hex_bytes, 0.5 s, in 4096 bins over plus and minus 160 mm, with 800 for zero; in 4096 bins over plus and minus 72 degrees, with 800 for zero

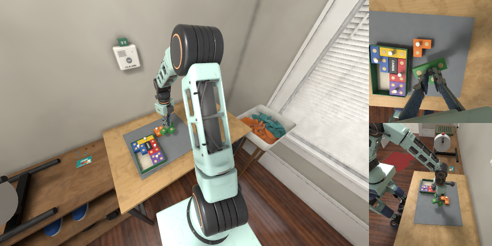R -109 570 547, -1 100 1, 60 0 80, 14. Base. Camera 703, 0 71 70, 100 0 0

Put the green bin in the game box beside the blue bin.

8812187FB80E7FC468FFF800800800
